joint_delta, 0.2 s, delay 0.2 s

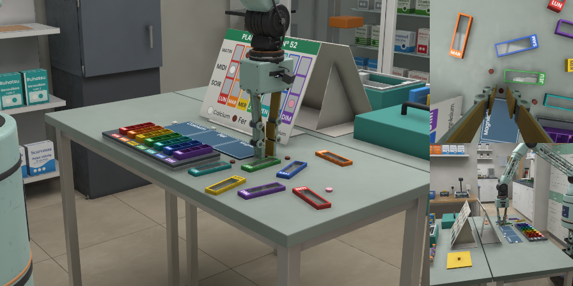R joints -5 55 98 0 27 95, 840 78 25, 0 0 -100, -100 0 0, 28. Torso joints 262. Base. Camera -242 -1112 546, 58 76 -30, 79 -61 -1

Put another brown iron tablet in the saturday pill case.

R500500500500500500485 B500500500
